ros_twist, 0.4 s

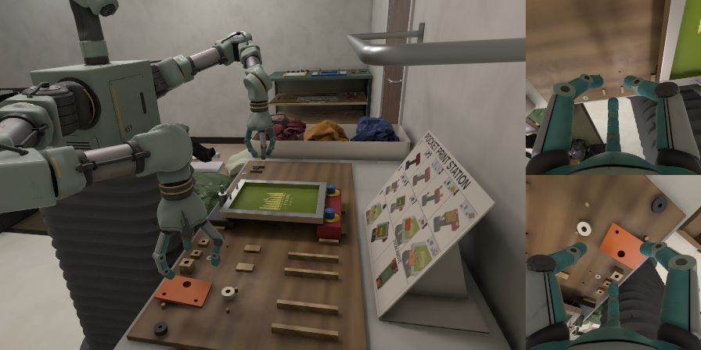R 379 -319 109, 1 3 -100, -100 -3 -1, 85, tips 0 -50 146, 44 25 147, -43 25 146. L 411 233 143, 0 0 -100, 34 -94 0, 36, tips 0 26 146, 22 -13 147, -22 -13 146. Base. Camera 661 -829 521, -21 90 -39, 98 21 -6

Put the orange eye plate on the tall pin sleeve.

right_twist: {linear: {x: -0.005, y: -0.007, z: -0.086}, angular: {x: 0.02, y: 0.02, z: 0.00}}
right_gripper: {position: 0.085}
right_thumb: {thumb_x: 0.000, thumb_y: 0.000, thumb_z: 0.000}
right_index: {index_x: 0.000, index_y: 0.000, index_z: 0.000}
right_middle: {middle_x: 0.000, middle_y: 0.000, middle_z: 0.000}
left_twist: {linear: {x: 0.000, y: 0.000, z: 0.000}, angular: {x: 0.00, y: 0.00, z: 0.00}}
left_gripper: {position: 0.036}
left_thumb: {thumb_x: 0.000, thumb_y: 0.000, thumb_z: 0.000}
left_index: {index_x: 0.000, index_y: 0.000, index_z: 0.000}
left_middle: {middle_x: 0.000, middle_y: 0.000, middle_z: 0.000}
cmd_vel: {linear: {x: 0.000, y: 0.000}, angular: {z: 0.000}}
